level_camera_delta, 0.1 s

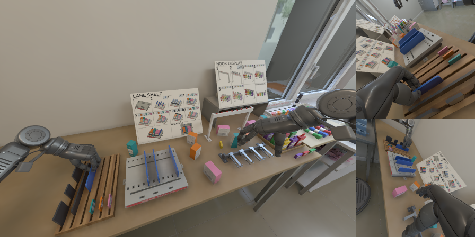R 291 318 293, 0 100 0, -89 0 45, 96, tips 15 -12 123, 21 106 124, 4 106 125, -13 107 122, -28 104 102. L -366 472 305, 0 100 0, -95 0 -31, 0, tips 15 -39 124, 24 -53 125, 5 -53 125, -10 -40 61, -21 -39 56. Base. Head -18 31. Camera 529, 1 56 83, 100 -2 0

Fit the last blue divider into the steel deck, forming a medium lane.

L500494499t502480492i497509496m500510494r500500498l500500499
